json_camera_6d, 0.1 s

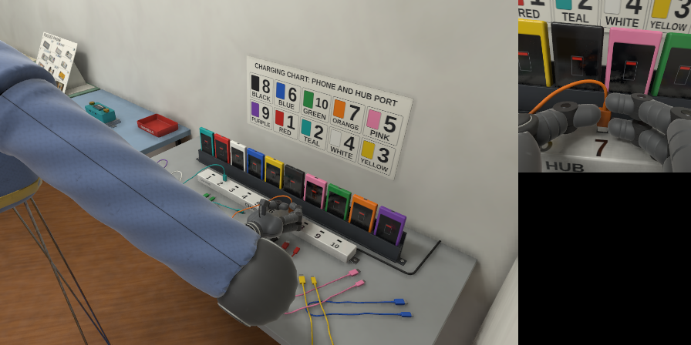R 101 112 1204, 63 -29 72, 77 33 -55, 6, tips 0 -16 159, 15 10 160, -15 15 161. Base. Camera 1661, 1 -84 -54
{"arm": {"position": [0.101, 0.112, 1.204], "rotation": [0.082, -0.897, -0.434, 0.769, 0.334, -0.545], "gripper": 0.006, "thumb": [0.000, -0.016, 0.159], "index": [0.015, 0.010, 0.160], "middle": [-0.015, 0.015, 0.161]}, "base": [0.000, 0.000, 0.000]}

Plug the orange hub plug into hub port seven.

{"arm": {"position": [0.102, 0.112, 1.205], "rotation": [0.083, -0.897, -0.433, 0.769, 0.334, -0.545], "gripper": 0.000, "thumb": [0.000, -0.005, 0.153], "index": [0.015, 0.001, 0.155], "middle": [-0.015, 0.005, 0.155]}, "base": [0.000, 0.000, 0.000]}
